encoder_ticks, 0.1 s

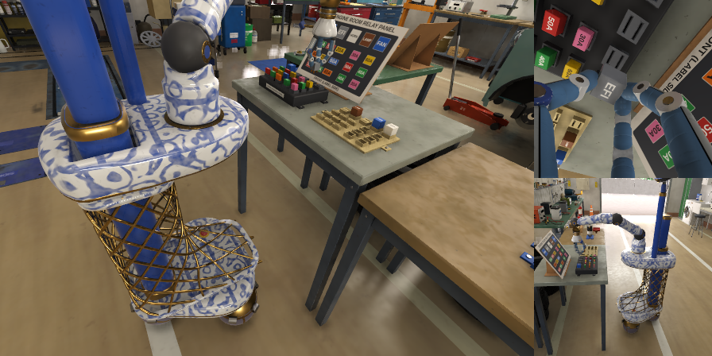R joints -42 56 -57 67 44 79 -10, 614 142 979, -1 -1 -100, 100 1 -1, 15, tips 0 -35 146, 5 2 146, -5 3 146. Torso joints 533. Base. Camera -129 -655 1254, 44 64 -63, 85 -52 7
1565,2680,1398,2814,2554,2949,1932,15,0,-35,146,5,2,146,-5,3,146,533,0,0,2048

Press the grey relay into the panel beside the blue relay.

1538,2708,1398,2753,2572,2976,1998,32,0,-7,135,-28,-16,115,28,-16,115,533,0,0,2048
